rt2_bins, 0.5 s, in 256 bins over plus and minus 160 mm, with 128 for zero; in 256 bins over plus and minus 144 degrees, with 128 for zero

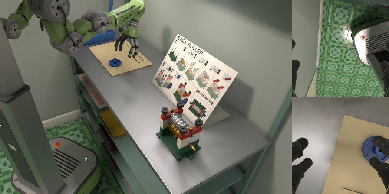R 491 -248 131, -41 10 -91, 24 97 0, 93, tips 18 -55 146, 18 55 147, -18 55 147, -18 -55 147. L 418 257 161, 0 0 -100, -38 -92 0, 126, tips 18 74 147, 18 -74 147, -18 -74 147, -18 74 147. Base. Camera -535 -936 809, 68 36 -63, 48 -88 2

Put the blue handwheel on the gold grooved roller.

0 137 153 121 129 132 164 66 128 128 128 128 128 128 128 128 128 128 128 128 128 128 128 128 128 128 0 128 128 128 128 128 128 128 128 128 128 128 128 128 128 128
